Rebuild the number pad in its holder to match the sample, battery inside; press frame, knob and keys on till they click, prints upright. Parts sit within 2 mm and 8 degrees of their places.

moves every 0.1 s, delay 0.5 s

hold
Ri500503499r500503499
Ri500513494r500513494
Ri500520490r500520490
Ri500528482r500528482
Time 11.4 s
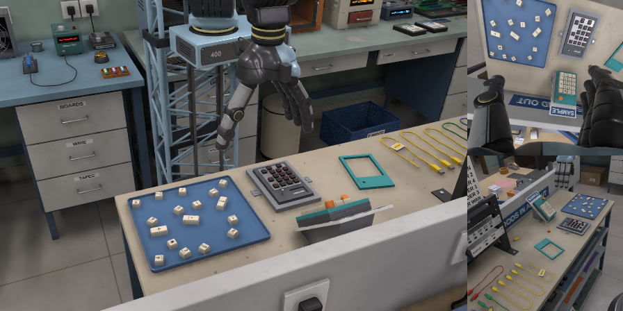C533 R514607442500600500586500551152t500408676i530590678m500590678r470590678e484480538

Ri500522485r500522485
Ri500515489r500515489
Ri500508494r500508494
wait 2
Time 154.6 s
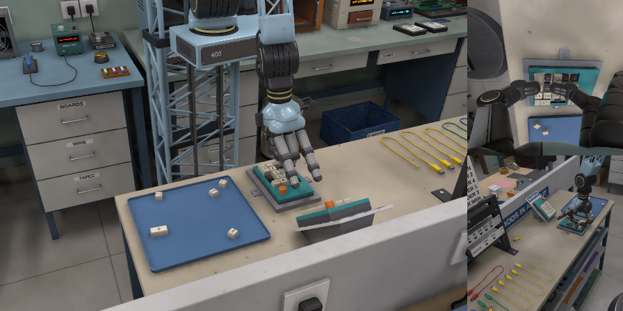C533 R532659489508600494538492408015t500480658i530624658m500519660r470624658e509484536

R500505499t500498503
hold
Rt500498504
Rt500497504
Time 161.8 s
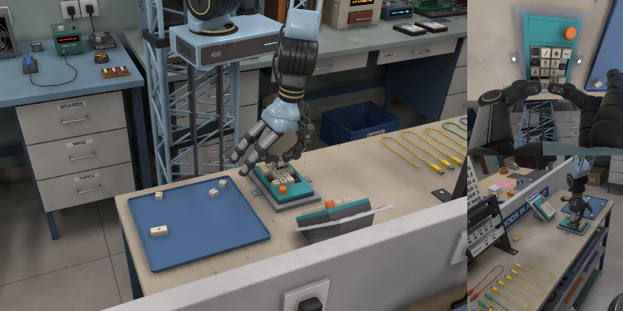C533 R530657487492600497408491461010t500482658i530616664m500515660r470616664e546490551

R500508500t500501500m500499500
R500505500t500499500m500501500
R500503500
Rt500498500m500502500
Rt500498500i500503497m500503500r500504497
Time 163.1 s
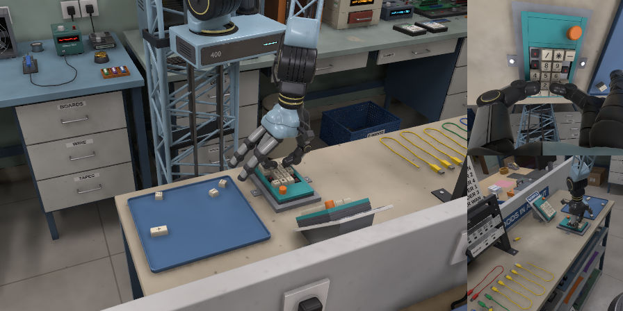C533 R530661486492600497408491461015t500480658i530621659m500518660r470621660e546493548

R489500495i500503497r500502498
R490502496
R493504497
R497506499
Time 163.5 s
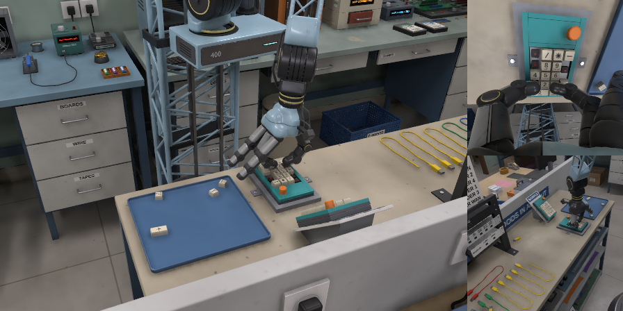C533 R530660486492600497408491461015t500479658i530624658m500518660r470622659e546492549

R500506500
R500507500
hold
hold
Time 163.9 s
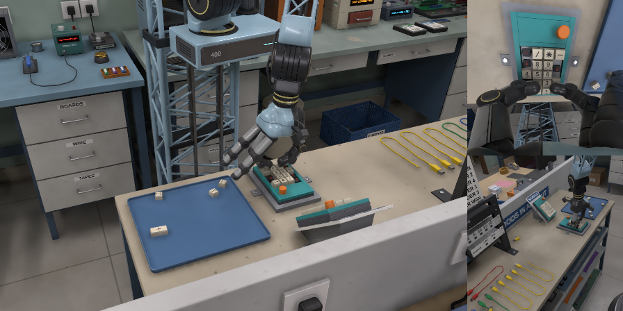C533 R527660485492600497408491462015t500479658i530622659m500518660r470625657e544492547

Rt500498503
hold
Rt500497504
R498502500
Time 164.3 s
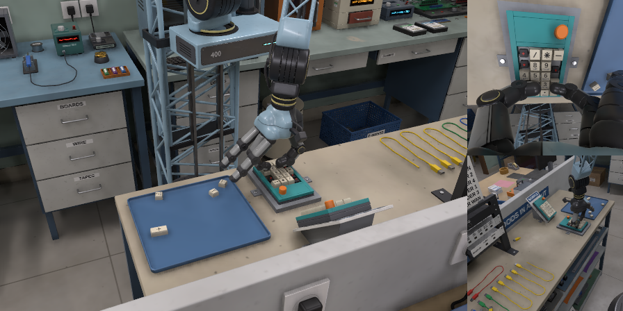C533 R526661485492600497408492462014t500481656i530622659m500518660r470625657e543492546

R497498499499501501500t500497505e504500504
R492490497499506501500e504498507
R485484493500514500500e504497507
R474483488500525500500t500501500e503500501
R465487484500534500500t500502498
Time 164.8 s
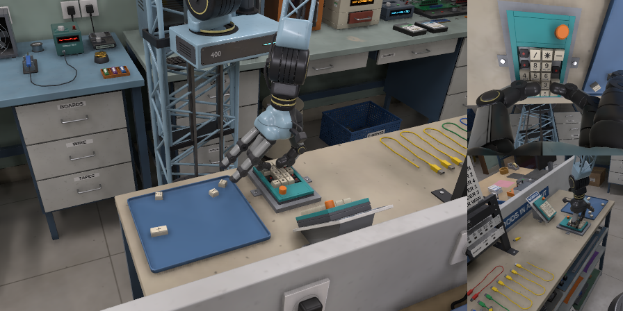C533 R526661485493600497408492462014t500481656i530622659m500518660r470625657e543492545

R461493481501539500500
R460496481501540500500t500501498
R459501481500539501500
R460504481500538501500
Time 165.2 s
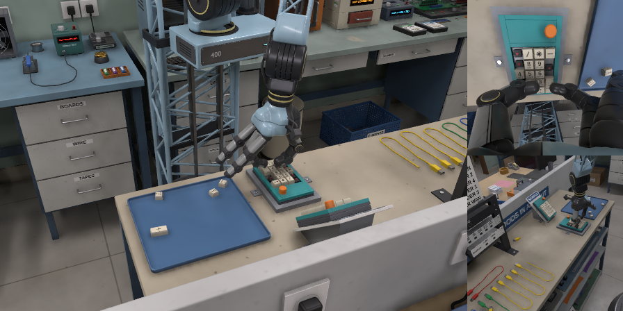C533 R523657483492600497405492470017t500478660i530622659m500518660r470625657e544491548

R460509482500537500500
R463513483500535500500
R474516488500525500500
R486515494500513500500
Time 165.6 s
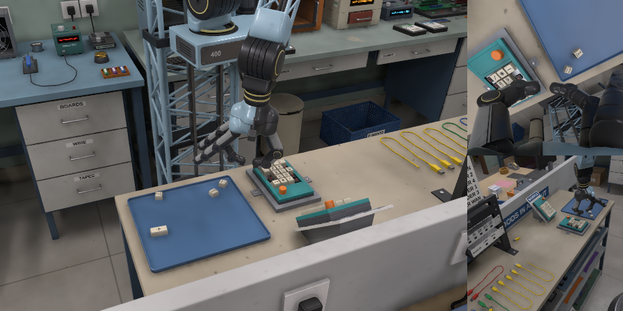C533 R508653477492600502403492522015t500479659i530623659m500518660r470625657e545495543

R495510498500505500500
hold
hold
hold
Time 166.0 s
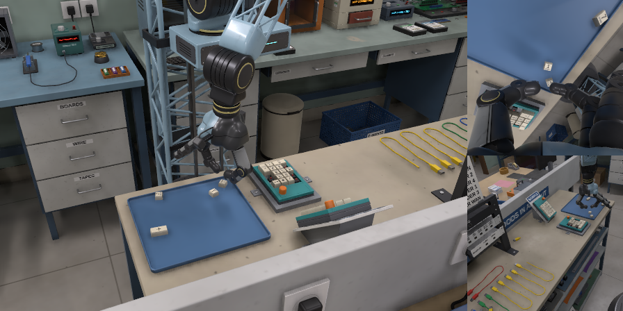C533 R492656469494600506428492569015t500479658i530623659m500518660r470625657e544505531

hold
hold
hold
R500503500
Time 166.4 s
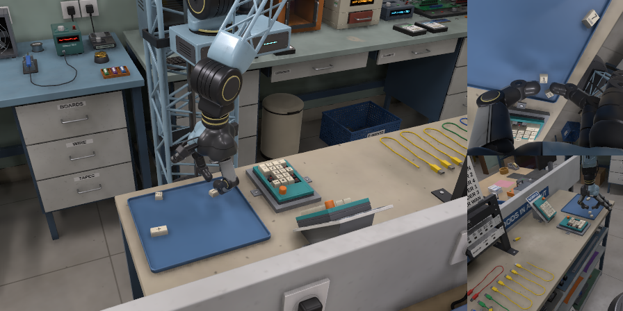C533 R488661468495600507437491578015t500479658i530623659m500518660r470625657e543509526

R500506500
R500510500
R500512500499500501500
R500511500
R500508500500500500500
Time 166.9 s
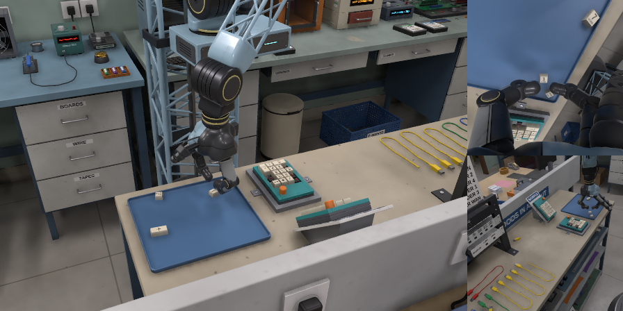C533 R488661468495600507437492577015t500479658i530623659m500518660r470625657e543509526

R500504500
R499503500t500502500i500502498m500498500
Rt500505500m500495500
R500501500m500495500
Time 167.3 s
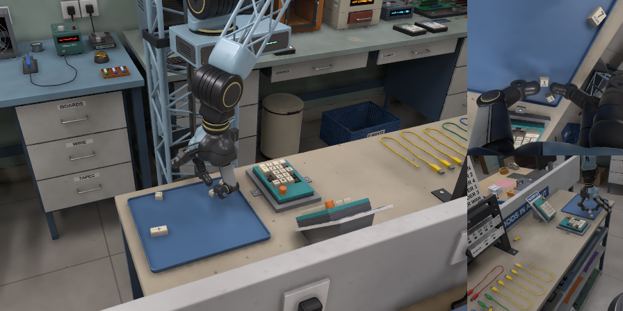C533 R488665468494600506437491577015t500479658i530623659m500518660r470625657e543511524

Rt500505500m500495500
Rt500500499m500498499
Ri500501499m500497498r500496503
Ri500499500r500494505
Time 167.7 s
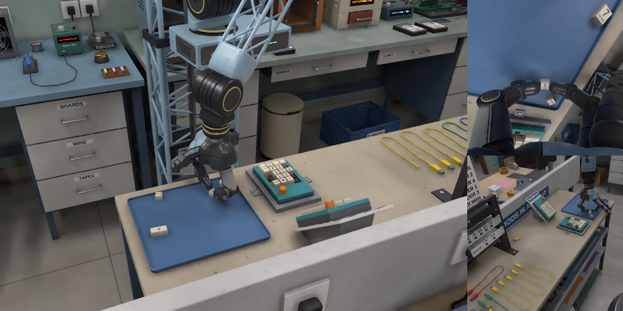C533 R488667468495600507437491577014t500480658i530622659m500517660r470625657e543513523

Ri500499501r500493506
R500497500t500501499r500495504
R501493501500499500500
R505484503500496500500
R513477506500490500500r500499501e507483521
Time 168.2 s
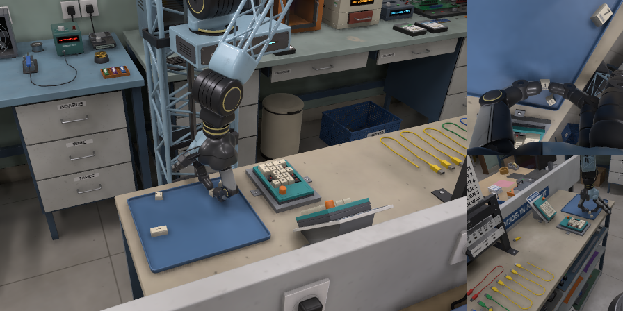C533 R488667468495600507437491577010t500482658i530621660m500515661r470624657e543513523

R528474513500478500500
R542476519500467500500
R550481523500461501500
R552488523500459501500
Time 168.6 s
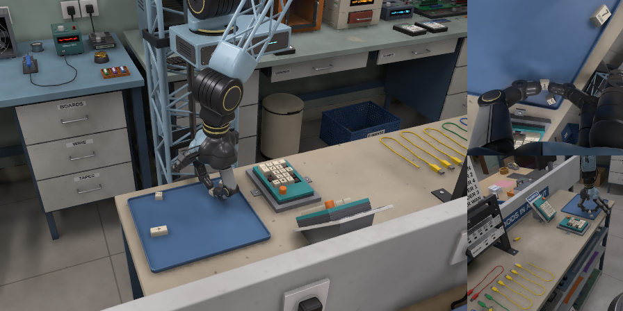C533 R488666468495600507437491577010t500481658i530620662m500515660r470617663e543512524

R552495523500459500500
R551498524501460500500
R549502523501461500500
R546506521500464500500
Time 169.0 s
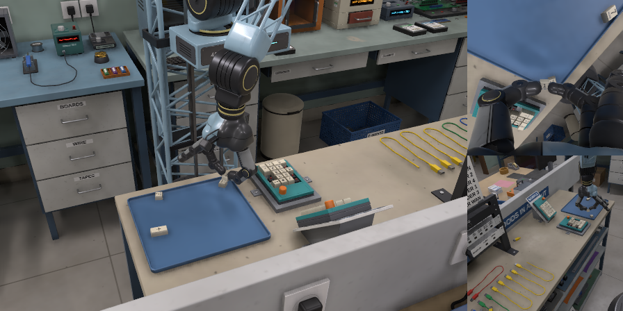C533 R498656472493600505418492556010t500481658i530620661m500515660r470616664e546502536

R534509515500474499500
R520510509500484499500
R508507504
hold
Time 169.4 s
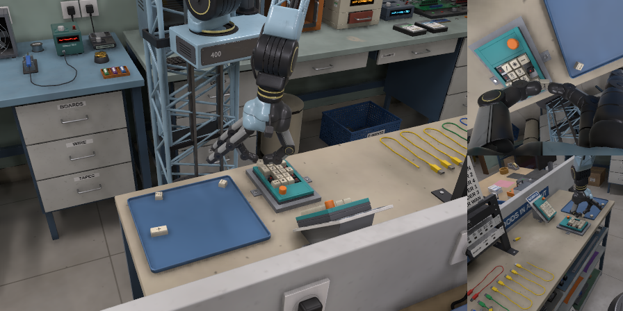C533 R522653483491600499401491494010t500481658i530620661m500515660r470616664e548491552

hold
R500500500500500500500
R500500500
hold
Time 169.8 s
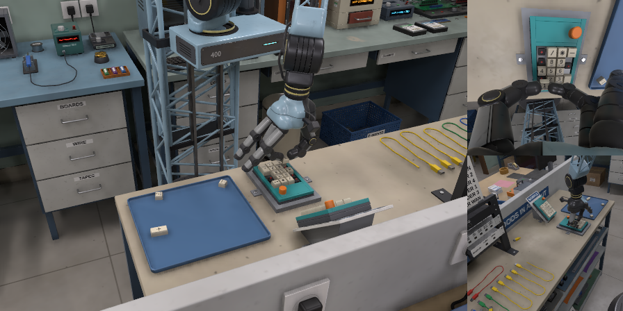C533 R535657488492600496408491461010t500481658i530620661m500515660r470616664e549491554

hold
hold
hold
R500502499
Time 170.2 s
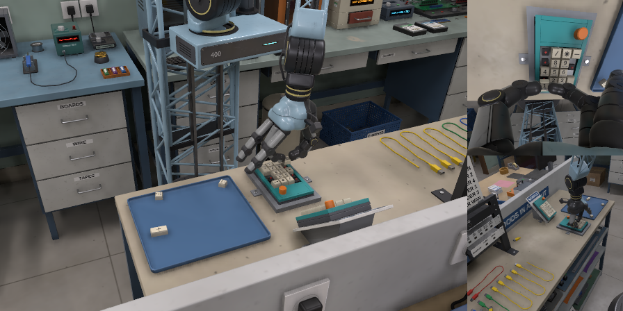C533 R535657488492600496408491461010t500481658i530620661m500515660r470616664e548490554

R499504499
R499506499
R499507500i500499500
R499507500500501500500t500501500i500499500m500499500
R500506501t500499500i500501500m500501500
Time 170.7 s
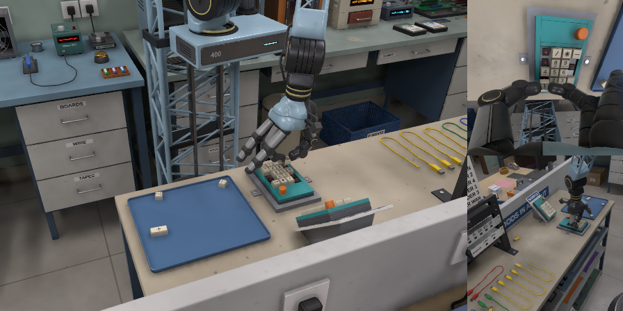C533 R535657489492600496408491461010t500481658i530620661m500515660r470616664e548490554

hold
R500502500t500498500m500502500
Ri500502499m500503500r500503497
Ri500503498r500506495
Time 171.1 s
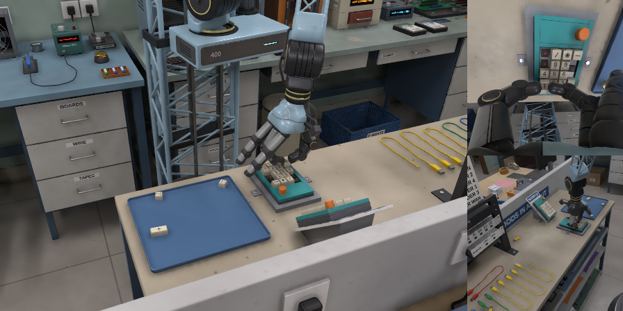C533 R534659488492600496408491461010t500481658i530620662m500515660r470616664e549492552

hold
Rm500502500
R499499500i500501499
R499497500
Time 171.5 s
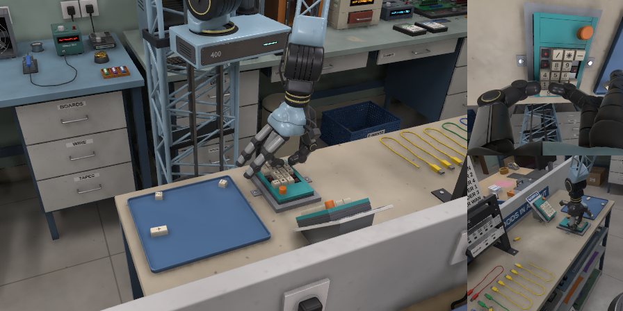C533 R534661488492600496408491462012t500481658i530620661m500516660r470616664e549493551

R499495500i500501499r500501499
R496495499i500501499r500502498
R492497497i500501499r500502498
R489500495i500501499r500502498
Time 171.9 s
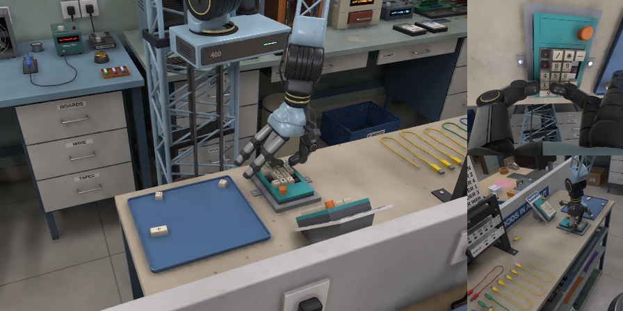C533 R535661488492600496408491462015t500480658i530623659m500518660r470621660e549493551

R490502495
R494504497
R498505499
R499506500
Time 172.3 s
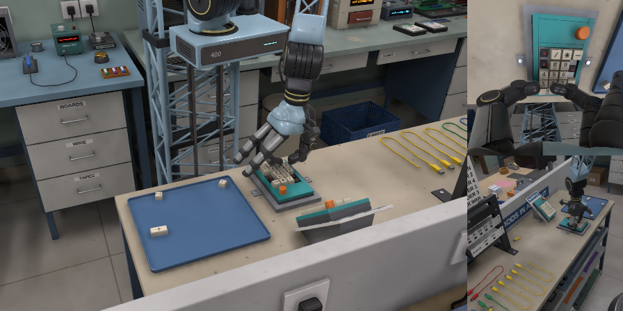C533 R534659488492600496408491462016t500479658i530624658m500519660r470622659e548492552

R499507500
hold
hold
Rt500499503
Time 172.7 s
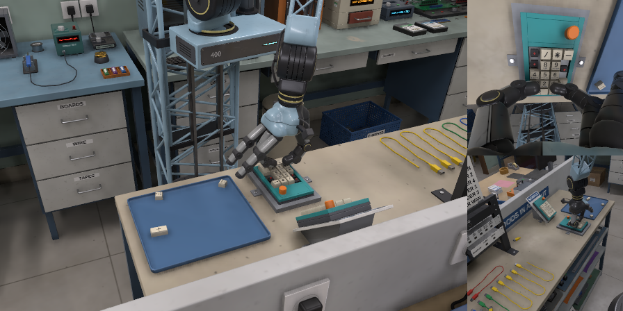C533 R530660486492600496408491462016t500479658i530624657m500519660r470624657e546492549

hold
Rt500498504
R498502499
R496498499500501501500
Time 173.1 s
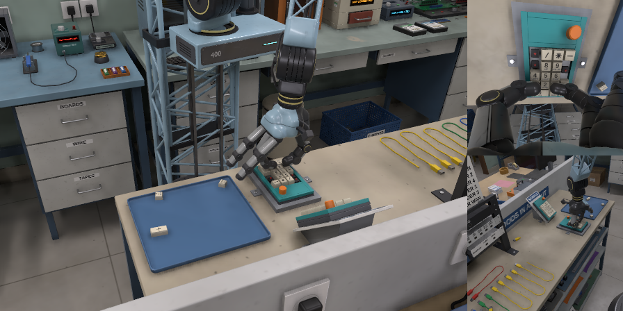C533 R530661487493600496408492462015t500480656i530624657m500519660r470624657e546492548

R487491496500508501500t500498504
R475485492500517501500
R458484487500530500500t500501500
R443487483500541500500t500501498
R435492480500546500500e497514477
R434495480500547500500t500501498
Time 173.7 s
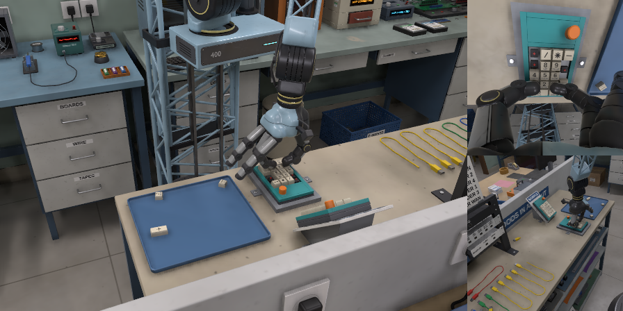C533 R529660486492600497408492463017t500479659i530624657m500519660r470624657e546492549

R434499480501547501500
R433501480501547501500
R433503479500547500500
R434505480499546500500
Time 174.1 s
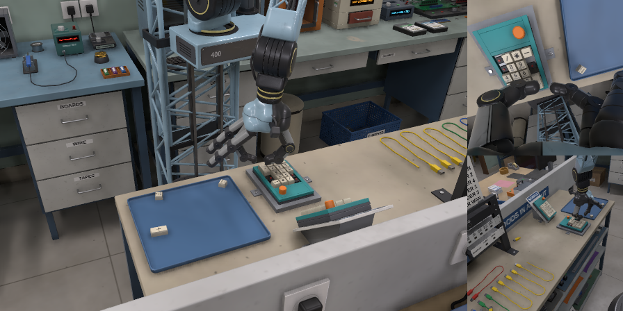C533 R514654482492600500400492500017t500478660i530624657m500519660r470624657e543492546

R436509481500545500500
R442513483500541501500
R458515488500529501500
R475514494499516500500
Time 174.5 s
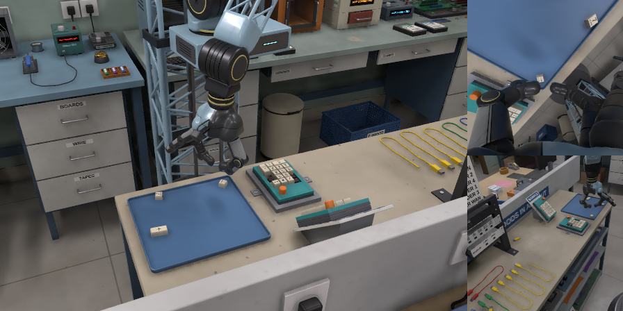C533 R487653474493600506423491563016t500480658i530624657m500519660r470624657e541501533

R490509498499507500500
R497503499
hold
hold
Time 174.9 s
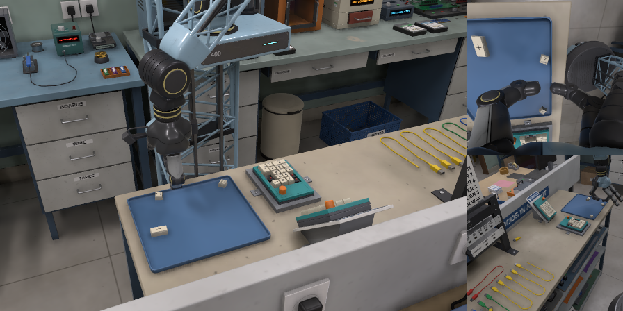C533 R458658466498600509482491598016t500480658i530624657m500519660r470624657e530516513

hold
hold
hold
R501503500
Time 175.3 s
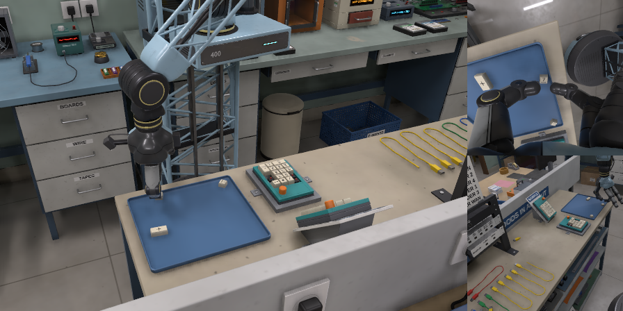C533 R454661464499600509492491599016t500480658i530624657m500519660r470624657e528518511

R500506500
R500510500
R500512500e502510495
R500511500e502510495
R500508500e502506497
R500504500e499502498
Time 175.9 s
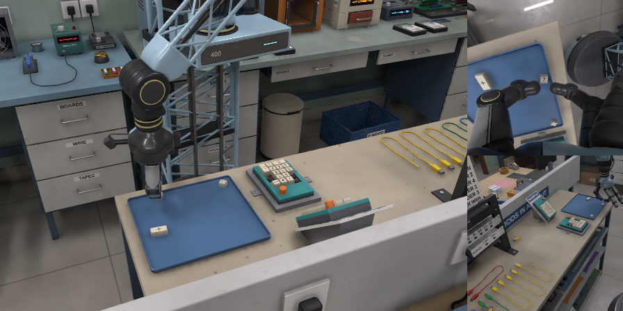C533 R454661464499600508491492599016t500480658i530624657m500519660r470624657e528519510

R500503501t500501500m500498500
Rt500505500m500495500
R500501500
Rm500495500
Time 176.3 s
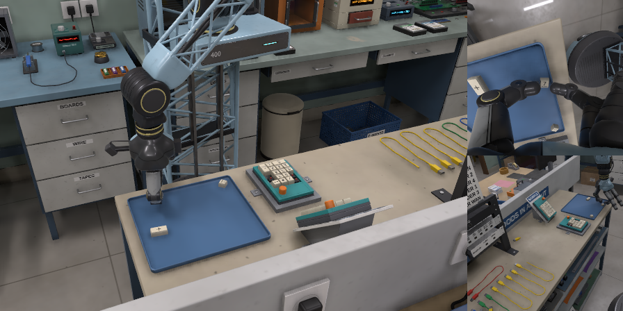C533 R454666464499600509491491599016t500480658i530624657m500519660r470624657e528522509

Rt500499500m500499500
Rt500500499i500497502m500497499r500498502
Ri500495504r500497503
Rt500501499i500494505r500496504
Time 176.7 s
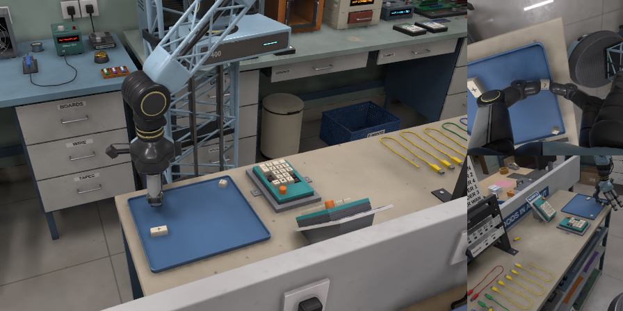C533 R454667464499600508491492599013t500480658i530624657m500517660r470624657e528523508

R500498500r500495505
R501494500500499500500i500496503r500494505
R508485502500495500500i500497502r500496503
R519478504500488500500r500499500
R537476507500477500500i500499501r500499500
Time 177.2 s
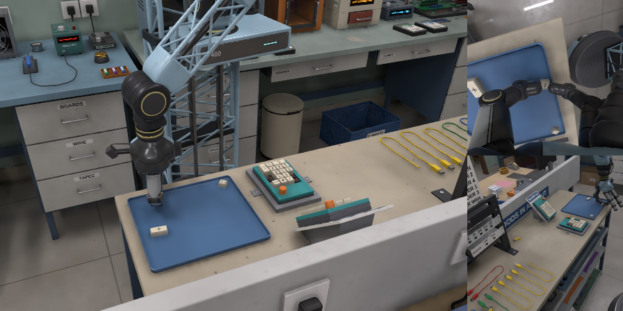C533 R454667464499600508491492599010t500482658i530622659m500515660r470623658e528523508

R552479510501467500500
R561484512501461500500
R563488513500460501500
R563492513500460500500
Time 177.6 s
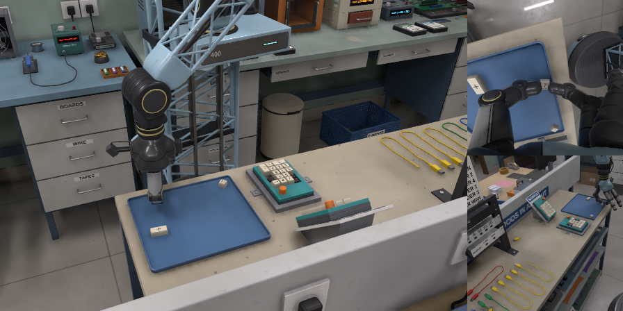C533 R455664465499600508489492599010t500482658i530617663m500515660r470617664e529521510

R564494512500460500500e520480536
R563496512501460500500
R564498512501460500500
R563500512500460499500
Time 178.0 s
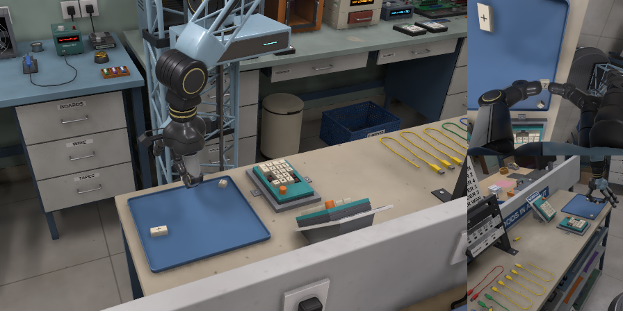C533 R474656468496600507449491586010t500482658i530616664m500515660r470616664e537508524

R562502512500460499500
R560504512500461499500
R556506511500464500500
R541508508500474500500
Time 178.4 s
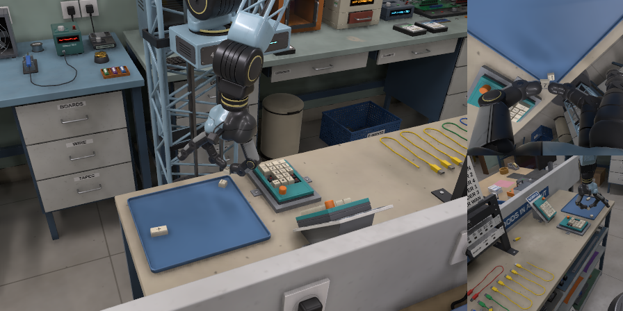C533 R500653473492600504410491544010t500482658i530616664m500515660r470616664e546499539

R526508505500484499500
R511506502500493499500
hold
hold
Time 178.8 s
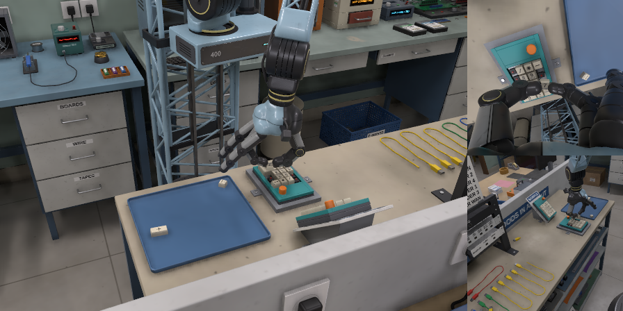C533 R526654478491600499401491487010t500482658i530616664m500515660r470616664e550494549

hold
hold
hold
hold
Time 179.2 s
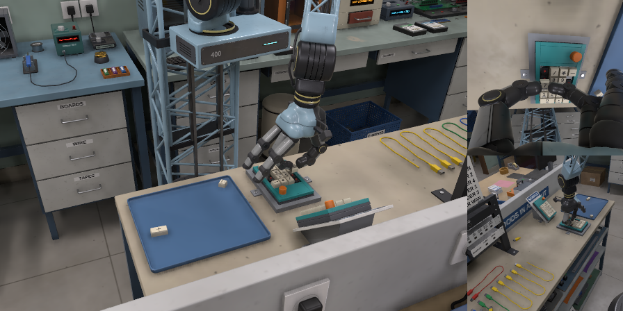C533 R539657480492600497408491461010t500482658i530616664m500515660r470616664e552495551

R499502500
R499504499500501500500
R499506499
R500507500500501500500t500501500r500500501
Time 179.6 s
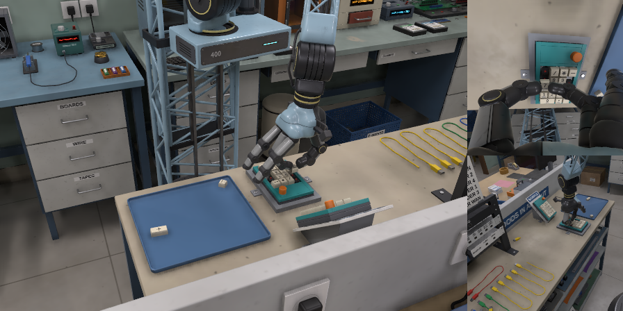C533 R539657480492600497408491461010t500482658i530616664m500515660r470616664e552494551

R499507500m500499500r500500501
R499506500t500499500m500501500r500499500
Rr500501499
R500502500t500498500m500502500
Rt500498500i500504497m500503500r500504497
